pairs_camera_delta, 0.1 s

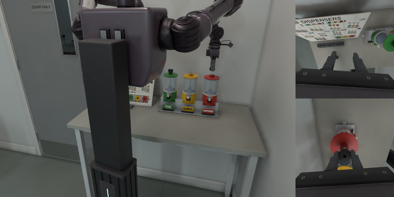R 396 -184 1249, 2 92 38, -19 38 -91, 31. L -77 -333 1367, 2 92 39, 90 16 -41, 45. Base. Camera 1491, -2 -92 -39

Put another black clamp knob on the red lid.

R: position x=+2 y=+2 z=+2 rotation rx=+0.2 ry=+0.0 rz=-0.1 grip=-30 | L: position x=+0 y=+0 z=+0 | base forward=+0 left=+0 turn_left=+0.0
